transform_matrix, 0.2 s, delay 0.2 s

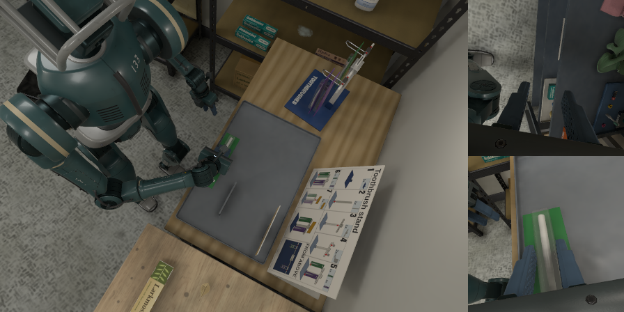R 355 163 875, -15 76 -64, 98 19 0, 25. L 163 308 751, 31 6 -95, 95 6 31, 40. Base. Camera 596 -206 2002, -16 31 -94, 78 62 7
right matrix: -0.118 0.982 -0.147 0.355 0.628 0.189 0.755 0.163 0.769 -0.003 -0.639 0.875; gripper: 0.025
left matrix: -0.071 0.948 0.309 0.163 0.997 0.055 0.058 0.308 0.038 0.313 -0.949 0.751; gripper: 0.040
base: 0.000 0.000 0.000

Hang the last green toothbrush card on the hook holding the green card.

right matrix: -0.119 0.982 -0.149 0.354 0.628 0.190 0.755 0.163 0.769 -0.004 -0.639 0.901; gripper: 0.023
left matrix: -0.071 0.948 0.309 0.164 0.997 0.055 0.058 0.309 0.038 0.312 -0.949 0.751
